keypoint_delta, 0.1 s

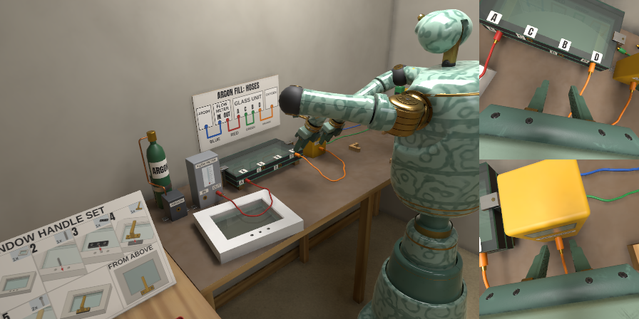R 367 655 1529, -29 87 40, 82 0 58, 38. L 208 584 1311, -34 86 37, 73 0 68, 38. Base. Camera 749, -4 43 90, 100 9 0

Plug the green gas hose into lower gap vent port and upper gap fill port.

R522480494508501514516501503 L506501498480501492493501480 B500500500
